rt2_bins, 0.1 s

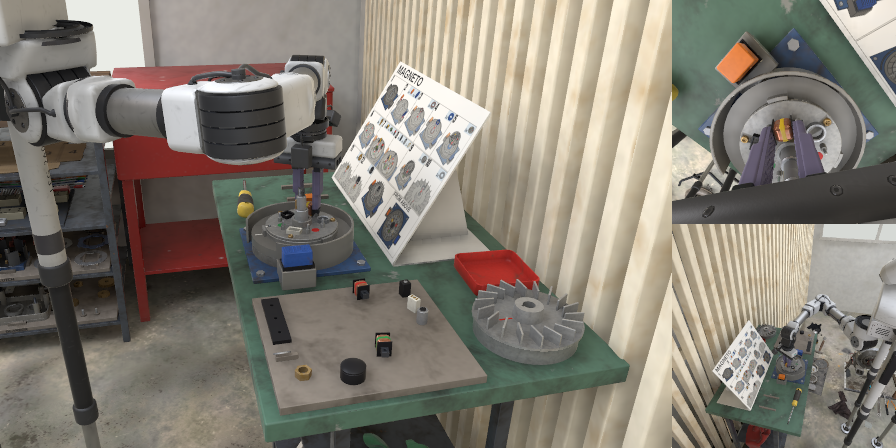R 596 154 71, 0 0 -100, 96 -27 0, 21. Base. Camera 636 -889 519, 1 90 -43, 100 0 2

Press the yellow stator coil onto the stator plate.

0 128 128 128 128 128 128 171 128 128 128
